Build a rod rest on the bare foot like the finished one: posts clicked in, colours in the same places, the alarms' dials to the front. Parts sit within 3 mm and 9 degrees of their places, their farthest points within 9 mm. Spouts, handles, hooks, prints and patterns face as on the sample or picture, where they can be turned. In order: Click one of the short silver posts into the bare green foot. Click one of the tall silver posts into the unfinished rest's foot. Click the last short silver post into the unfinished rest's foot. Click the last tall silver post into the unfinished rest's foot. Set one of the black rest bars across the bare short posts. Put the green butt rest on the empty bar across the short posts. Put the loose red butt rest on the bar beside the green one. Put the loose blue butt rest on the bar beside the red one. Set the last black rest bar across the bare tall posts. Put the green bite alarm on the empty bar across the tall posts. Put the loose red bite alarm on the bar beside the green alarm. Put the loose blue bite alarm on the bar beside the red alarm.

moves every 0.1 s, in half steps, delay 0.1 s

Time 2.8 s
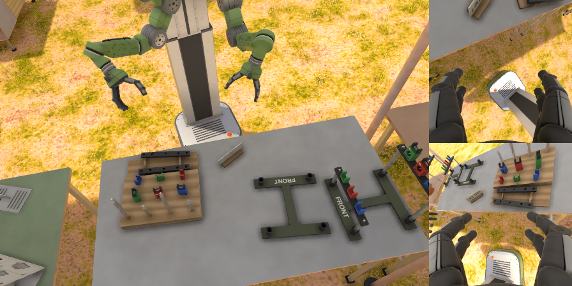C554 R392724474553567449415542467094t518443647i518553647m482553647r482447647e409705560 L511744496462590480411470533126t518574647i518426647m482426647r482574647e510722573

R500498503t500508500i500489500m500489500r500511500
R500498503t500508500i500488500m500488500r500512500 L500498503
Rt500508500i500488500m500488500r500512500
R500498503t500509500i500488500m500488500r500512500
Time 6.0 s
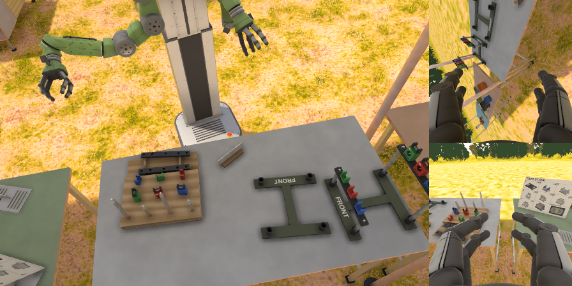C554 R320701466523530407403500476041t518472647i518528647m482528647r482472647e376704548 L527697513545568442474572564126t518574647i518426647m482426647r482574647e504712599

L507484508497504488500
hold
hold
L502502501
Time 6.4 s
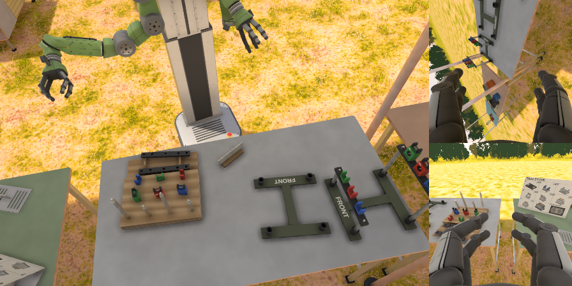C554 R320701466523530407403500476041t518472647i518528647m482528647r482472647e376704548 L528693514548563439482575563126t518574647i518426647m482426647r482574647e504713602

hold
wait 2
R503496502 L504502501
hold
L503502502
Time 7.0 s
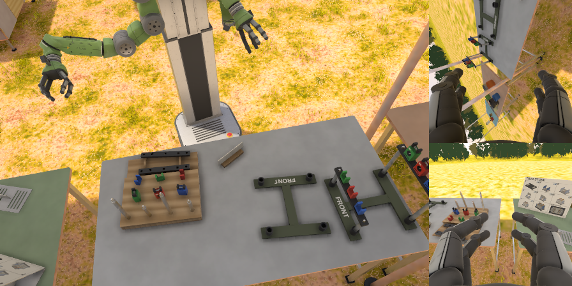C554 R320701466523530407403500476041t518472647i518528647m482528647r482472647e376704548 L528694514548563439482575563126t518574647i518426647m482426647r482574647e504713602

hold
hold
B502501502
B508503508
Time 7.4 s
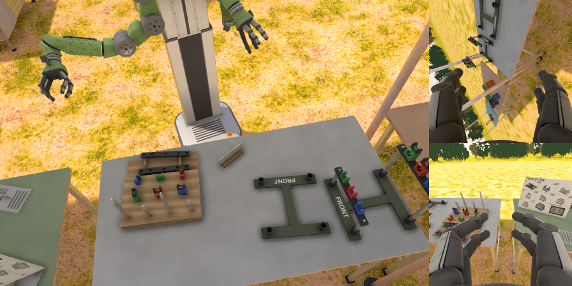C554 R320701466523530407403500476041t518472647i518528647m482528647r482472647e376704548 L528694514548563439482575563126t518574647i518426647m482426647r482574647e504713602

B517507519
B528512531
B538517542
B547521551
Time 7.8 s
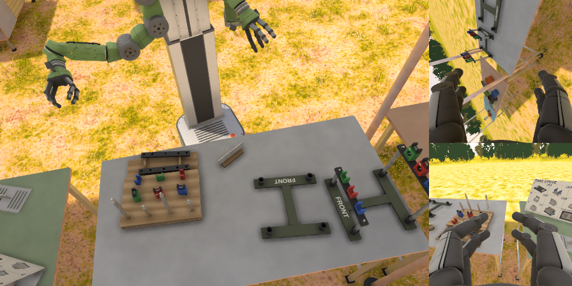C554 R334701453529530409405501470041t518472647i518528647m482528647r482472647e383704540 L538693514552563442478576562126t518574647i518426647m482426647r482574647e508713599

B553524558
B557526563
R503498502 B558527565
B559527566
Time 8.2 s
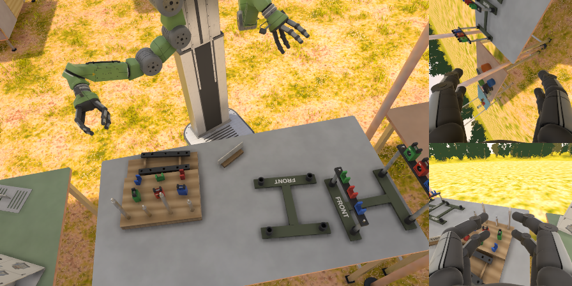C554 R379701415544531416411500454041t518472647i518528647m482528647r482472647e410704513 L570694511561563452467575557126t518574647i518426647m482426647r482574647e523713592

B558527565
B554525560
B549523555
B542519547
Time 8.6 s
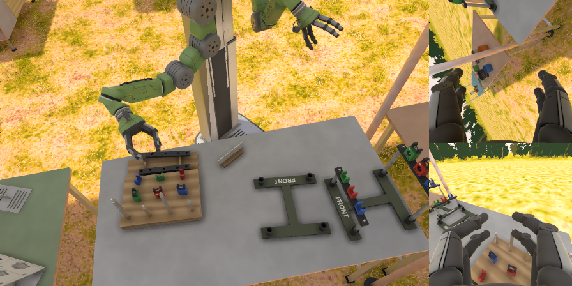C554 R433701387559531425421500438041t518472647i518528647m482528647r482472647e445704488 L602694517569563464457575550126t518574647i518426647m482426647r482574647e542713587

B534515538
B524510526
B513505515
hold
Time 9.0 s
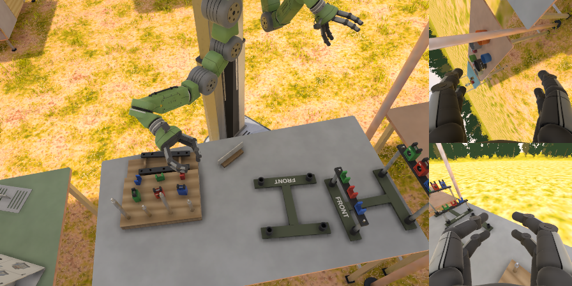C554 R464701376566531431428500431041t518472647i518528647m482528647r482472647e469704476 L620694522572563471452575546126t518574647i518426647m482426647r482574647e553713587

hold
R494500501500500500500
hold
hold
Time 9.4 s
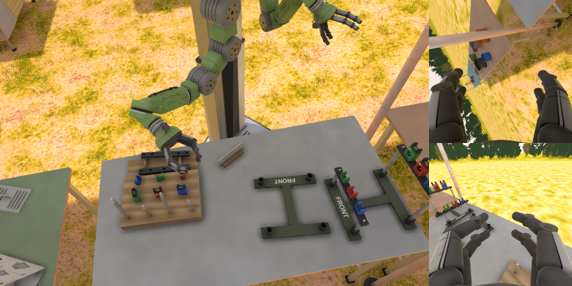C554 R462701376566530431428500431041t518472647i518528647m482528647r482472647e470704475 L618694523572563471453575546126t518574647i518426647m482426647r482574647e554713587

hold
hold
hold
hold
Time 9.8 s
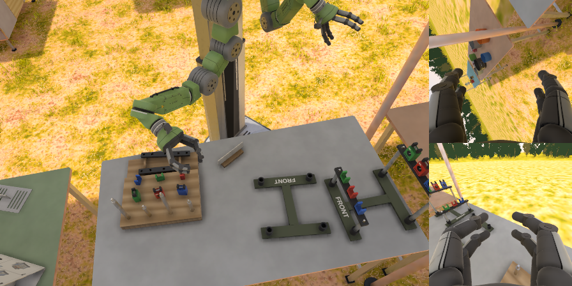C554 R464701376566531432428500431041t518472647i518528647m482528647r482472647e470704475 L620694523572563472452575546126t518574647i518426647m482426647r482574647e554713586

hold
R500506503e500508500 L500508503e500508500
R503520502e500522500 L503524502e500522500
R503538502e500538500 L503540502e499538502
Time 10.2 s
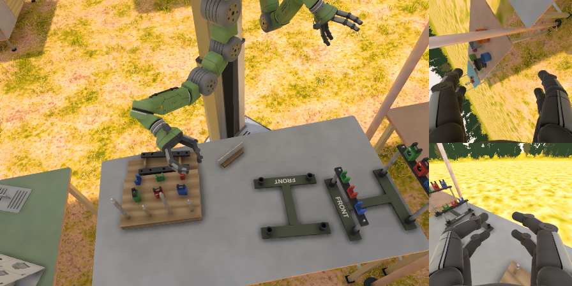C554 R463702376566531432428500431041t518472647i518528647m482528647r482472647e470704475 L619695523572563471452575546126t518574647i518426647m482426647r482574647e554714586

R502548501e502546501 L503550502e498546503
R500552503e502548501 L500554503e499550504
R500548503e502548501 L500550503e499550502
R500546503e500548500 L500548503e500548500
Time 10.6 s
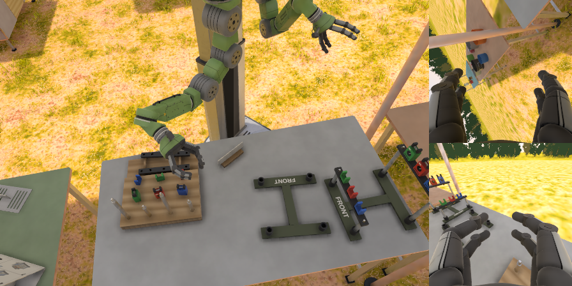C554 R464713376566531432428500431041t518472647i518528647m482528647r482472647e470713475 L619706523572563471452575546126t518574647i518426647m482426647r482574647e554723587

R500542503e498546499 L500544503e501546498
R502534501e498544499 L500536503e502542494
R502518501e498528499 L502520501e503526492
hold
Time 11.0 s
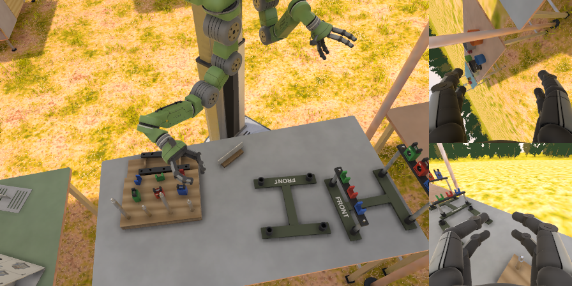C554 R464721376566531431428500431041t518472647i518528647m482528647r482472647e470723475 L619715523572563471452575545126t518574647i518426647m482426647r482574647e554733587

hold
hold
hold
R496520505505502506500t500503500i500497500m500497500r500503500 L500500503
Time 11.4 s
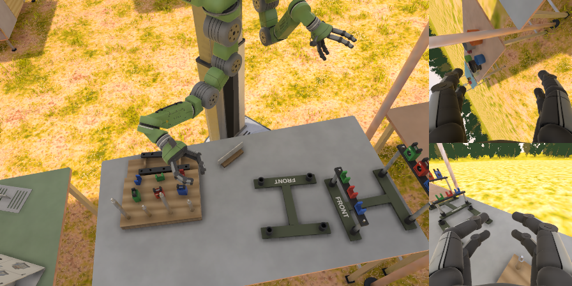C554 R464722376566531432428500431041t518472647i518528647m482528647r482472647e470724475 L619715523572563471452575546126t518574647i518426647m482426647r482574647e554734586

R489540504512506511500t500505498i500493498m500493498r500507498
R480552507518510516500t500502500i500498500m500498500r500502500
R473552510523512520500t500505499i500493498m500493498r500507498
R469550512524512521500t500509498i500488497m500488497r500512497
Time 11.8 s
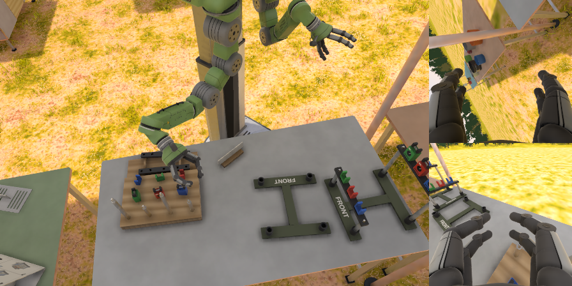C554 R460731377560543432425500434033t518475646i518524646m482524646r482476646e471725476 L619715523572563471452575546126t518574647i518426647m482426647r482574647e554734586

R467544510526512522500t500499501i500501501m500501501r500499501
R465544506528512523500t500496501
R466546502529510522500i500508502m500508502r500492502
R468552496527508520500
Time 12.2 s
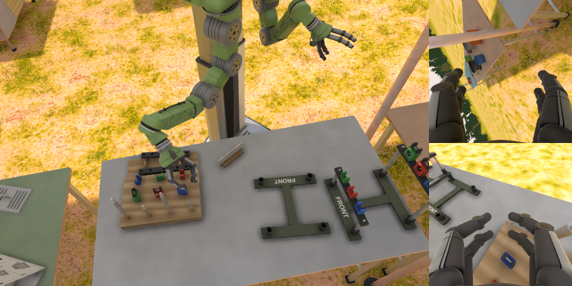C554 R453741378546564438419500441031t518476646i518523646m482523646r482477646e471724475 L619715523572563471452575546126t518574647i518426647m482426647r482574647e554734586

R473556490526506519500
R480550487521504516500
R490540487514502511500
R496522495
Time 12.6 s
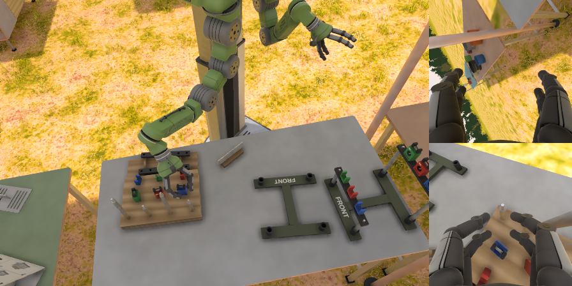C554 R447753376536578449417501444034t518475646i518525646m482525646r482475646e469722469 L619715523572563471452575546126t518574647i518426647m482426647r482574647e554734586

R500508500502500504500
hold
hold
hold
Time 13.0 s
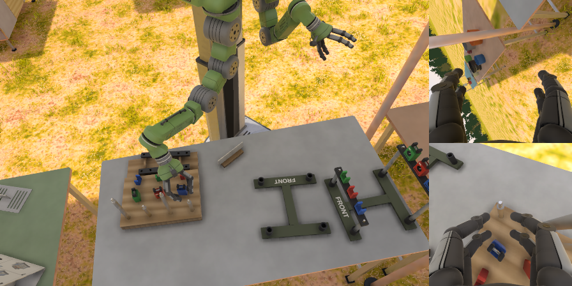C554 R447755376534580450417500444034t518475646i518525646m482525646r482475646e469722468 L619715523572563471452575545126t518574647i518426647m482426647r482574647e554734586

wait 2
R508516489500502500500
R517534478
R518538476
R513528482
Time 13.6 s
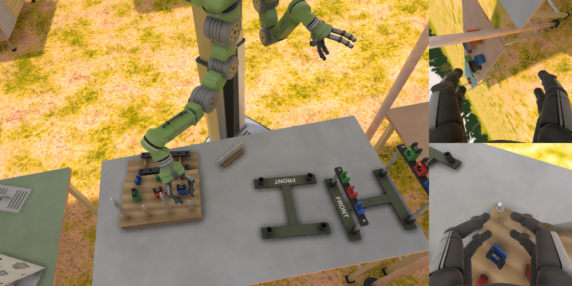C554 R448759373534580450417500444035t518475646i518525646m482525646r482475646e470723467 L619715523572563471452575545126t518574647i518426647m482426647r482574647e554734586

R507514490
hold
R500498503
hold
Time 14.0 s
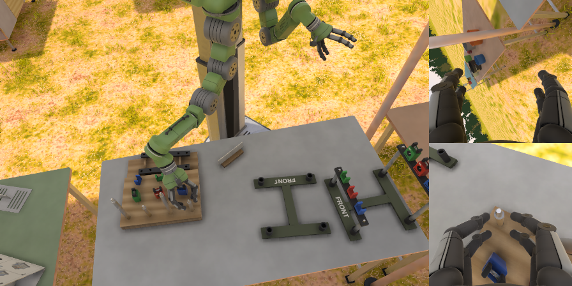C554 R450763370533580450417500444035t518475646i518525646m482525646r482475646e470724466 L619715523572563471452575546126t518574647i518426647m482426647r482574647e554734586

Rt500502500i500498500m500498500r500502500
R500500503t500508500i500492500m500492500r500508500
R499502504498500499500t500512500i500488500m500488500r500512500
R499502504t500512500i500488500m500488500r500512500
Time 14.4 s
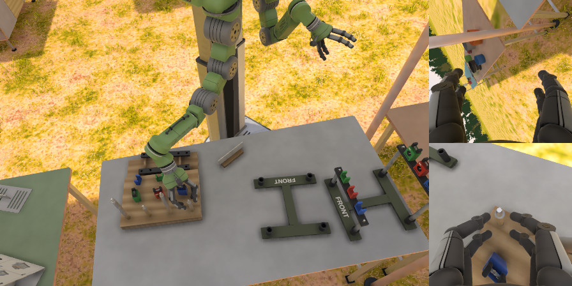C554 R450763370533580450417500444030t518477646i518523646m482523646r482477646e470724466 L619715523572563471452575546126t518574647i518426647m482426647r482574647e554734586

Rt500503499i500495499m500495499r500505499
Rt500510496i500485494m500485494r500515494
Rt500518491i500474486m500476487r500524487
R502498501t500522489i500470483m500472484r500528484
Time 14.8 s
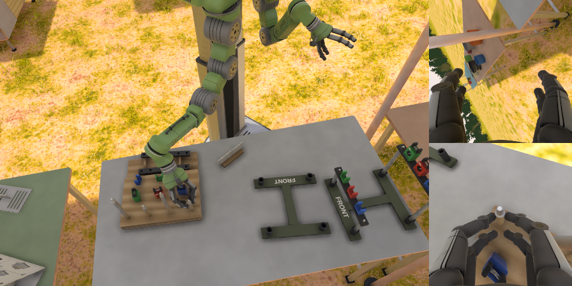C554 R450764371534580450417500444012t518486646i518514646m482512645r482488645e470724466 L619715523572563471452575546126t518574647i518426647m482426647r482574647e554734586

Rt500522489i500470483m500478487r500522487
Rm500478487r500522487
hold
R500494503i500469483
R500470503
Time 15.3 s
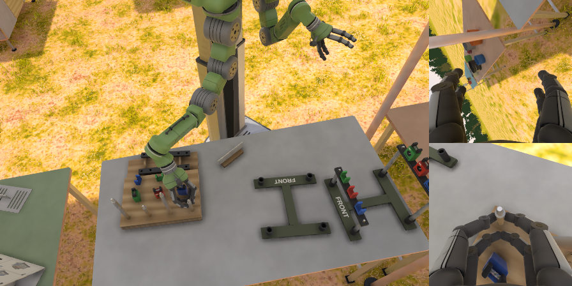C554 R450764370534580450417500444009t518488645i518513645m482505642r482495642e470724466 L619715523572563471452575546126t518574647i518426647m482426647r482574647e554734586

R500444503
R508436503500498500500
R520444507500496500500
R549454512500492500500
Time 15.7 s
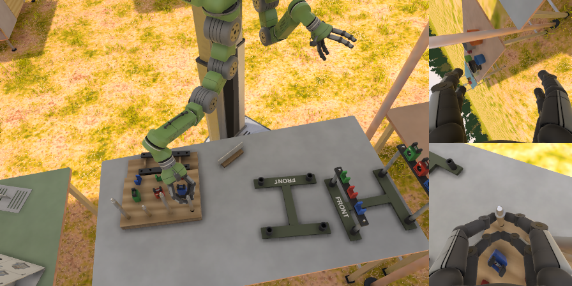C554 R451754371534580450417500444009t518488646i518513645m482505642r482495642e470722466 L619715523572563471452575546126t518574647i518426647m482426647r482574647e554734586

R579464514500486500500
R600476520500482500500e535510514
R608486523501478498500e536514515
R610494523501474498500
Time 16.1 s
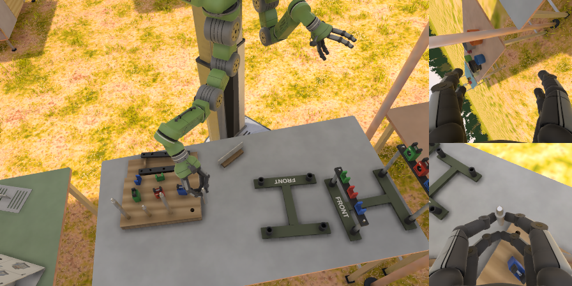C554 R468747374538580453423499436009t518488646i518513645m482505642r482495642e476721468 L619715523572563472452575546126t518574647i518426647m482426647r482574647e554734586

R610498523501472498500
R610502523498472499500
R609504524498470499500
R609504524501470498500
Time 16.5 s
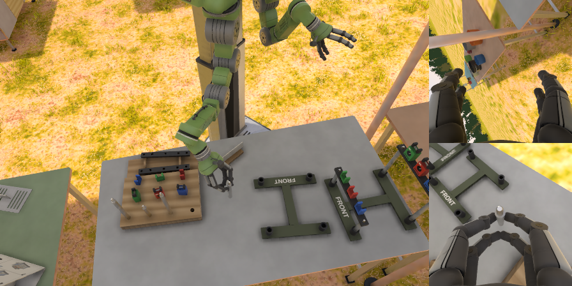C554 R491747379547580462437499422009t518488646i518513645m482505642r482495642e483723471 L619715523572563472452575546126t518574647i518426647m482426647r482574647e554734586

R610506523501470498500
R610508523501470498500
R610506523498470499500
R609504521498472499500
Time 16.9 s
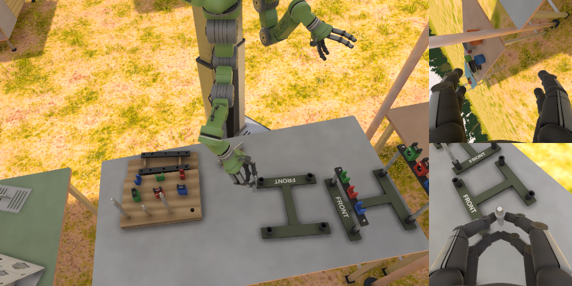C554 R515749383554580473456500410009t518488646i518513645m482505642r482495642e489724472 L619715523572563472452575546126t518574647i518426647m482426647r482574647e554734586

R609504521500474500500
R610504523501476498500
R609502521500478497500e530504490
R609502521498482499500e533508490 Le501500498
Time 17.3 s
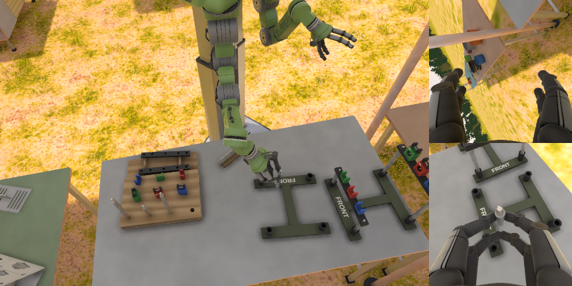C554 R539750388558580484473500404009t518488646i518513645m482505642r482495642e495724471 L619715523572563471452575546126t518574647i518426647m482426647r482574647e554734586

R609500521500488500500
R609498521
R604500521
R583502519
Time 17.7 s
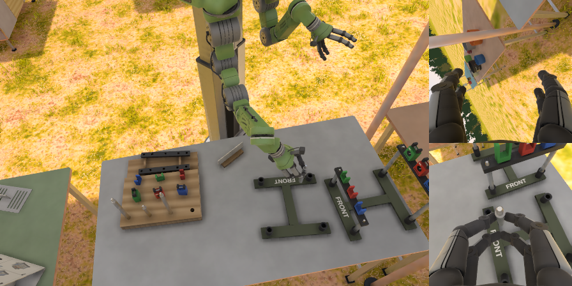C554 R562751392559580488480500402009t518488646i518513645m482505642r482495642e503724469 L619715523572563472452575546126t518574647i518426647m482426647r482574647e554734586

R558502516
R528502509
hold
R499498502
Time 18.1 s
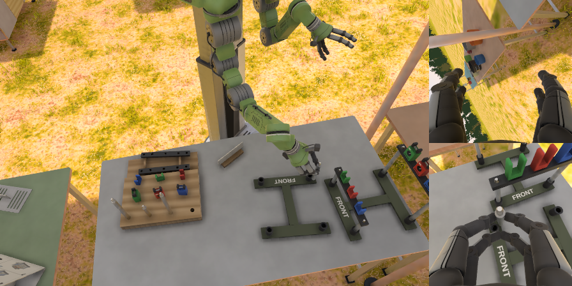C554 R573752394559580488480500402009t518488646i518513645m482505642r482495642e507725469 L619715523572563471452575546126t518574647i518426647m482426647r482574647e554734586

R498498503498498499500
hold
hold
hold
hold
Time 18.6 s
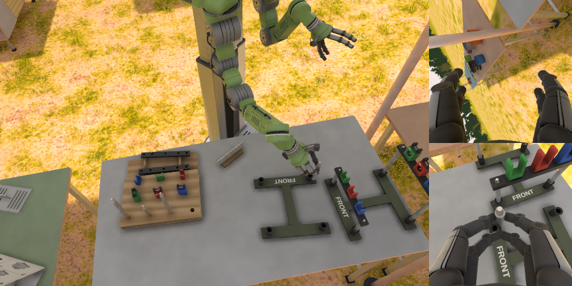C554 R573752394559580488481499402009t518488646i518513645m482505642r482495642e507725470 L619715523572563471452575546126t518574647i518426647m482426647r482574647e554734586

R497498500
hold
R497498500
hold
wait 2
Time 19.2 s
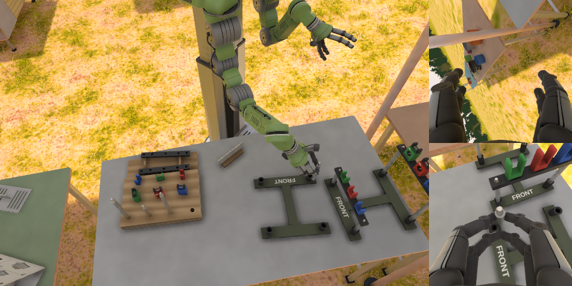C554 R573752394559580488481499402009t518488646i518513645m482505642r482495642e507725469 L619715523572563471452575546126t518574647i518426647m482426647r482574647e554734586

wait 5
R494500518503500500500
R490502533
R492506531
R496508522
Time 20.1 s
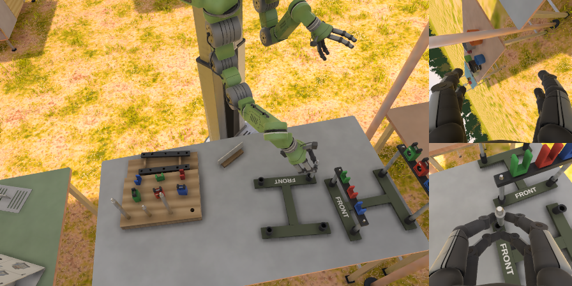C554 R571752398559580489481501402009t518488646i518513645m482505642r482495642e506725472 L619715523572563472452575546126t518574647i518426647m482426647r482574647e554734586

R497510510
R499512504
R499516502
R499520502
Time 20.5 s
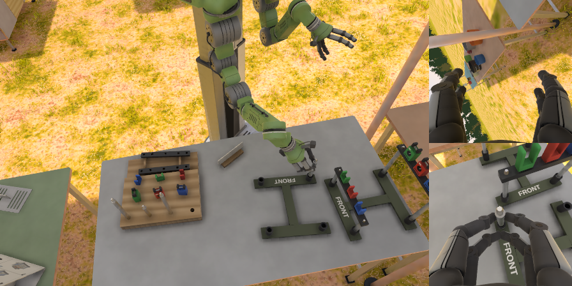C554 R571754400559580489481501402009t518488646i518513645m482505642r482495642e505727474 L619715523572563471452575546126t518574647i518426647m482426647r482574647e554734586

R499528502
R499534502
R499538502
R499538502502500501500
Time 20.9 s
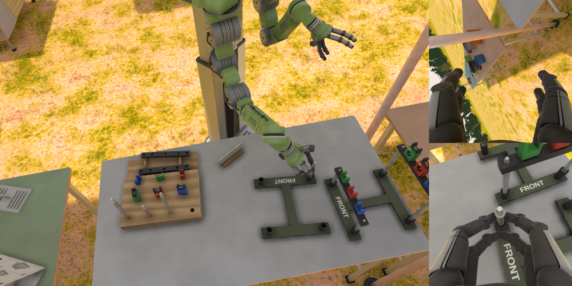C554 R571762400559580489481501402009t518488646i518513645m482505642r482495642e505729475 L619715523572563471452575546126t518574647i518426647m482426647r482574647e554734586

R498540503504500505500t500522488i500470484r500522487
R496550505506502509500
R500548503t499521489i500469483
hold
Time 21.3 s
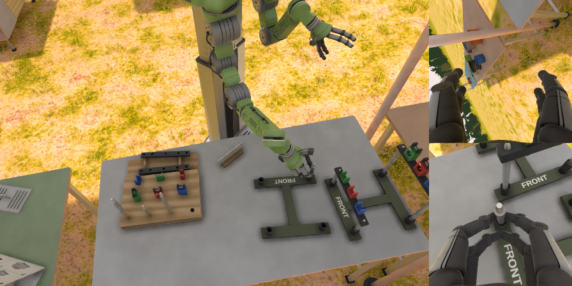C554 R571766400558581489480501402009t519488645i518513645m482505642r482495642e505730475 L619715524572563471452575545126t518574647i518426647m482426647r482574647e554734586

hold
hold
R498512503503500502500
R498498503500500500500
R500492503
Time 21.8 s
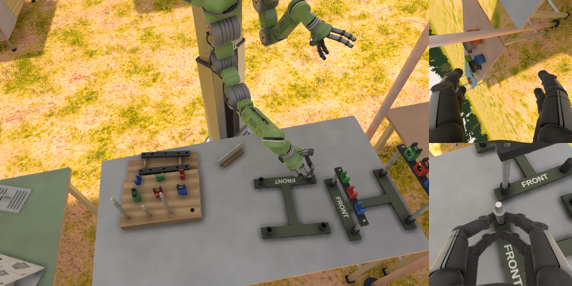C554 R571766400559580489480501402009t519488645i518512645m482505642r482495642e505730475 L619715523572563471452575545126t518574647i518426647m482426647r482574647e554734586

R500486503498498499500
hold
hold
Rt500517492i500476488m500483491r500517491
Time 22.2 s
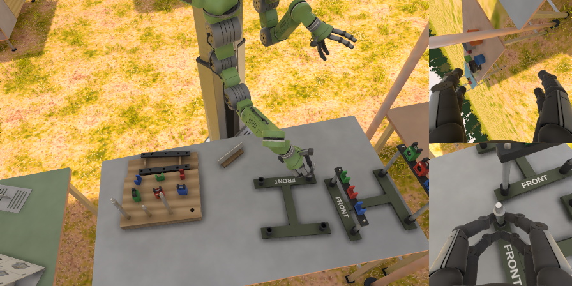C554 R571766400559580490481501402009t518488645i518512645m482505642r482495642e504730476 L619715522572563472452575546126t518574647i518426647m482426647r482574647e554734586

R500492503t500506498i500491497m500494498r500506498
R499494502t500499500i500501500m500501500r500499500
R499496502t500499500m500501500
R499500504t500499499i500502499m500501499r500499499
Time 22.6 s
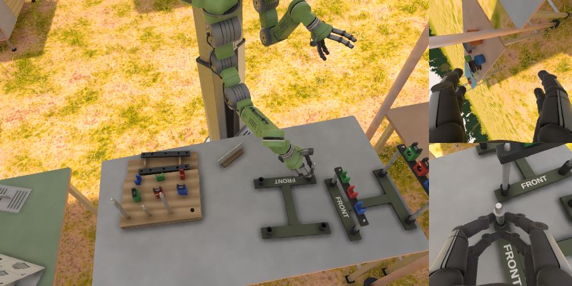C554 R571765399559580489481501402012t518486646i518514646m482507643r482493643e504730476 L619715523572563471452575546126t518574647i518426647m482426647r482574647e554734586

R499506504t500498499i500502499m500502499r500498499
Rt500494500i500505500m500507501r500492501
Rt500491501i500510501m500514503r500486503
Rm500514503r500486503
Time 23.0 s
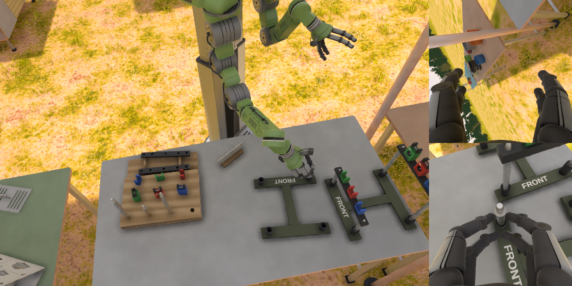C554 R571766400559580489481501402020t518482646i518518645m482511643r482489643e504730476 L619715523572563471452575546126t518574647i518426647m482426647r482574647e554734586

Rt501495501i500506501m500511503r500489503
Rm500507501
R496496502m500504501r500496501
R482478504t500499500
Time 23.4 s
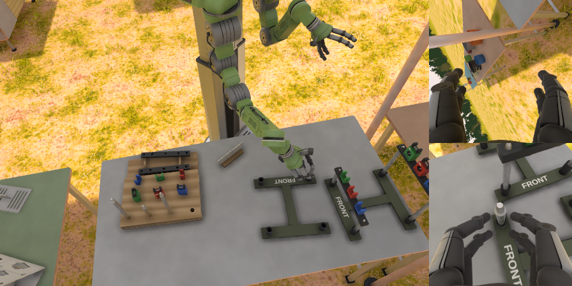C554 R571766400559580489481501402033t519476647i518525646m482524646r482477646e504730476 L619715523572563471452575546126t518574647i518426647m482426647r482574647e554734586

R466460505
R449454494
R436458482
R417468471500502500500
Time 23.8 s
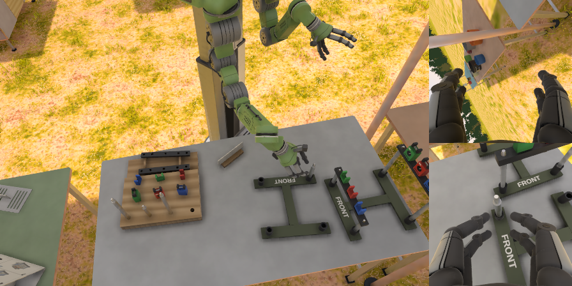C554 R565759400560580489481501402034t518475647i518525647m482525646r482475646e502728477 L619715523572563471452575546126t518574647i518426647m482426647r482574647e554734586

R405476464
R395482467500508500500
R392486474500516500500
R392488481500522500500
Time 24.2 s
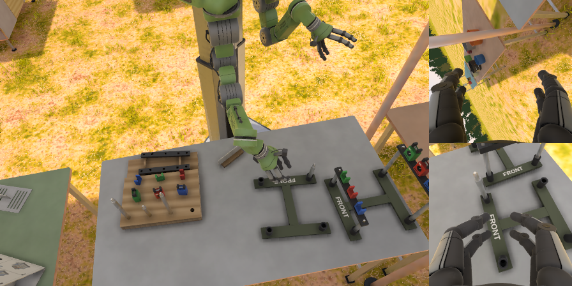C554 R543754392559579486477501403034t518475647i518525647m482525646r482475646e498726474 L619715523572563471452575546126t518574647i518426647m482426647r482574647e554734586

R389488485499526502500
R388488489500530503500
R389490492502532501500
R390490493500534500500
